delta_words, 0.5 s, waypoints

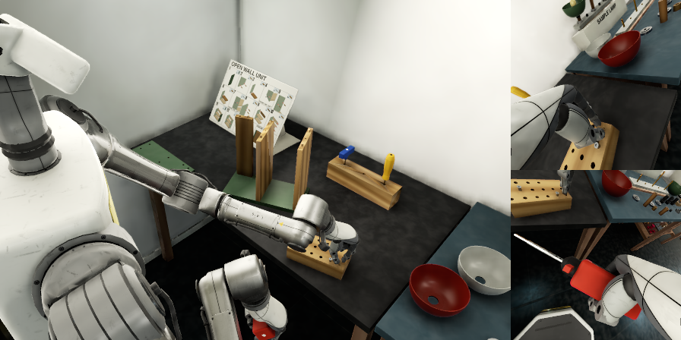R 7 909 540, -39 92 7, 92 39 -7, 0, tips 17 40 129, 22 56 131, 6 49 130, -11 55 129. L 253 915 761, 0 100 0, -96 0 -28, 0, tips 17 -39 134, 17 -60 135, 7 -47 74, -11 -44 66. Base. Camera 1736, 0 61 79, 100 0 0

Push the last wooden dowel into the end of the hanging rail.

R right 0 tipaway 0t491521493i500488495m500500500r500499500 L left 10 up 60 away 20t500496499i500503499m500500500r500500501 B500500500
